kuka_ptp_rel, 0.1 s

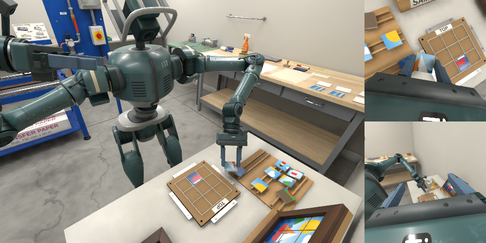R joints 51 70 0 114 -44 68 -33, 358 -226 488, 31 94 -17, 94 -27 23, 110. L joints 98 51 -117 118 -121 42 47, 486 146 73, 46 -32 -83, -56 -83 0, 47. Torso joints 397. Base. Camera 786 -275 603, -69 44 -57, 54 84 1

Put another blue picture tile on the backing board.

L: PTP_REL {A1 -2.40, A2 -5.52, A3 2.52, A4 -0.05, A5 -4.22, A6 7.88, A7 11.56}
L: GRIP(44.4)
